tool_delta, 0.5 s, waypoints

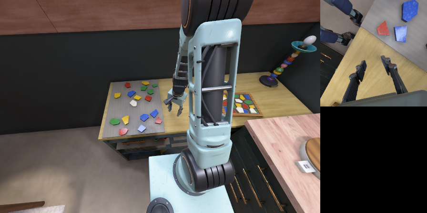R 96 638 419, 0 100 0, -82 0 58, 55. Base. Head -6 54. Camera 1541, 0 81 58, 100 0 0

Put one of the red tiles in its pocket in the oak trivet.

R592558511499500486500 B500500500 E500499
